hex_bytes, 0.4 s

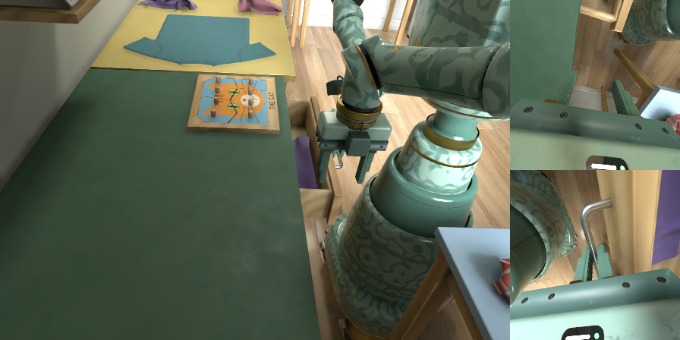R 255 624 818, -18 98 0, -98 -18 -1, 10. L 179 447 520, 0 100 0, 100 0 3, 60. Base. Camera 1307, 3 65 76, 100 -5 0

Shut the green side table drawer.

8008848187AF815809ED3800800800800800800744800800800
